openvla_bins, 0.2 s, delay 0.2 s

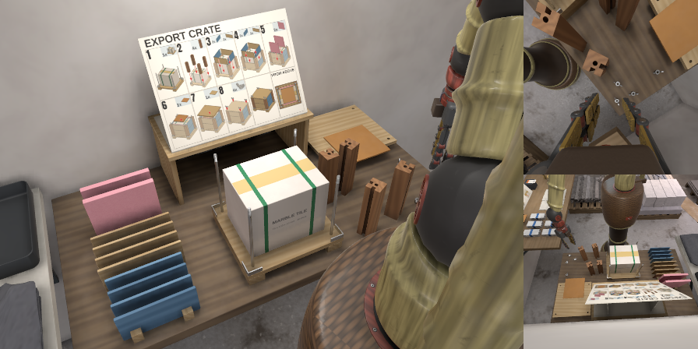R 460 -49 1104, 3 74 67, 15 -67 73, 47. Base. Camera 917, -3 -74 -67

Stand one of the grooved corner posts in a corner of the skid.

107 130 124 128 148 146 105 128 128 128
